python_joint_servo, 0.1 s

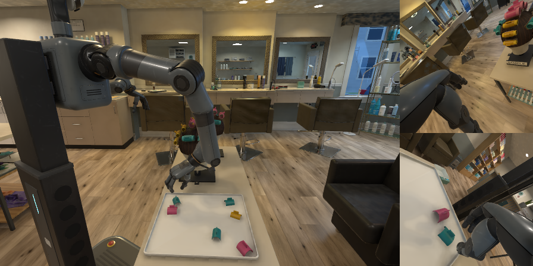R joints 25 83 -94 82 -43 61 -3, 210 -383 72, 4 29 -96, -83 54 13, 32, tips 17 22 123, 26 71 124, 6 71 125, -13 41 66. L joints 23 47 -42 131 19 -88 62, 506 128 332, 0 0 -100, -100 0 0, 96, tips 17 13 122, 29 -106 123, 6 -107 125, -18 -107 121. Torso joints 781. Base. Camera -381 -857 568, 82 49 -30, 51 -86 -1
right.servo_j([0.445, 1.444, -1.641, 1.432, -0.752, 1.068, -0.052])
right.gripper.move(0.032)
right.move_thumb(0.017, 0.022, 0.123)
right.move_index(0.026, 0.071, 0.124)
right.move_middle(0.006, 0.071, 0.125)
right.move_ring(-0.013, 0.041, 0.066)
left.servo_j([0.406, 0.824, -0.738, 2.285, 0.337, -1.543, 1.085])
left.gripper.move(0.096)
left.move_thumb(0.017, 0.013, 0.122)
left.move_index(0.029, -0.106, 0.123)
left.move_middle(0.006, -0.107, 0.125)
left.move_ring(-0.018, -0.107, 0.121)
torso.move(0.781)
base.move(0.000, 0.000, 0.000)

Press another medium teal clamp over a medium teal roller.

right.servo_j([0.441, 1.437, -1.641, 1.427, -0.755, 1.058, -0.056])
right.gripper.move(0.033)
right.move_index(0.025, 0.071, 0.124)
